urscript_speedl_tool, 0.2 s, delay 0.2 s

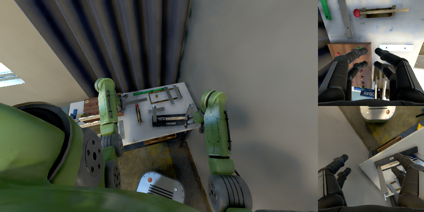R 215 664 293, 0 100 0, -95 0 31, 104, tips 18 -60 147, 18 60 146, -18 60 146, -18 -60 146. L -277 740 471, -1 99 13, 19 13 -97, 16, tips 18 16 146, 18 -16 146, -18 -16 146, -18 16 146. Base. Camera 896, 0 84 54, 100 0 0

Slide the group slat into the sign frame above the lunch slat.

speedl(in_tool([0.000, 0.000, 0.000, 0.00, 0.00, 0.00]), a=5) # right
rq_move(44) # right
set_thumb([0.000, 0.000, 0.000]) # right
set_index([0.000, 0.000, 0.000]) # right
set_middle([0.000, 0.000, 0.000]) # right
set_ring([0.000, 0.000, 0.000]) # right
speedl(in_tool([-0.232, 0.070, -0.033, 0.05, -0.02, -0.08]), a=5) # left
rq_move(223) # left
set_thumb([0.000, 0.000, 0.000]) # left
set_index([0.000, 0.000, 0.000]) # left
set_middle([0.000, 0.000, 0.000]) # left
set_ring([0.000, 0.000, 0.000]) # left
set_base([0.000, 0.000, 0.00])
